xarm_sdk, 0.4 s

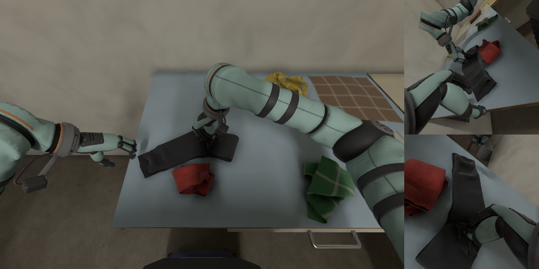R 501 -26 150, -14 -37 -92, 34 85 -39, 0, tips 16 38 102, 19 49 106, 5 43 104. L 418 204 188, 2 -5 -100, -47 88 -6, 38, tips 13 -14 105, 17 -64 105, 4 -65 106. Base. Head 0 38. Camera 228 1 566, 58 0 -82, 0 -100 0
right.set_servo_cartesian([501.1, -25.6, 149.7, -156.8, 0.3, 158.2])
right.set_gripper_position(0)
right.move_thumb(16.0, 37.7, 102.5)
right.move_index(19.0, 48.9, 106.0)
right.move_middle(5.0, 43.2, 103.7)
left.set_servo_cartesian([417.8, 203.9, 188.4, -176.8, -0.1, -152.0])
left.set_gripper_position(403)
left.move_thumb(13.2, -13.8, 105.0)
left.move_index(17.4, -64.4, 105.5)
left.move_middle(3.7, -64.8, 105.6)
base.move(0.0, 0.0, 0.0)
head.move(-0.1, 38.0)

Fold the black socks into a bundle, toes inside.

right.set_servo_cartesian([502.6, -16.8, 149.1, -163.0, 0.3, 158.2])
right.set_gripper_position(174)
right.move_thumb(11.5, 23.9, 104.4)
right.move_index(17.4, 52.3, 104.7)
right.move_middle(3.2, 53.7, 105.5)
left.set_servo_cartesian([417.8, 203.6, 188.4, -176.9, -0.1, -152.0])
left.move_thumb(13.2, -13.3, 105.2)
left.move_index(17.9, -64.5, 105.5)
left.move_middle(3.7, -64.6, 105.5)
base.move(0.2, 0.0, 0.0)
head.move(0.1, 38.0)
